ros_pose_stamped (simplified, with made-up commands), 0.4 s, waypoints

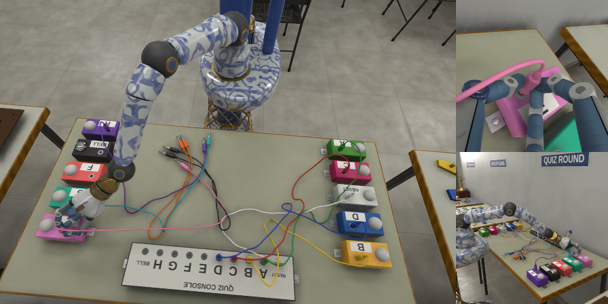R 728 -448 79, 61 -65 -45, -74 -67 -5, 8, tips 0 -17 146, 9 7 143, -2 8 142. Base. Camera 857 23 844, -49 -1 -87, -7 100 3
pose: {position: {x: 0.7280, y: -0.4481, z: 0.0795}, orientation: {x: 0.772, y: -0.358, z: 0.487, w: 0.196}}
gripper: {position: 0.0084}
thumb: {thumb_x: 0.0000, thumb_y: -0.0174, thumb_z: 0.1458}
index: {index_x: 0.0091, index_y: 0.0069, index_z: 0.1431}
middle: {middle_x: -0.0020, middle_y: 0.0075, middle_z: 0.1420}
base: {forward: 0.0000, left: 0.0000, turn_left: 0.000}

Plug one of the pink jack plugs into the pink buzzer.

pose: {position: {x: 0.7262, y: -0.4465, z: 0.0761}, orientation: {x: 0.776, y: -0.358, z: 0.480, w: 0.197}}
gripper: {position: 0.0000}
thumb: {thumb_x: 0.0000, thumb_y: -0.0073, thumb_z: 0.1408}
index: {index_x: 0.0011, index_y: 0.0009, index_z: 0.1381}
middle: {middle_x: 0.0001, middle_y: 0.0026, middle_z: 0.1380}
base: {forward: 0.0000, left: -0.0001, turn_left: 0.000}
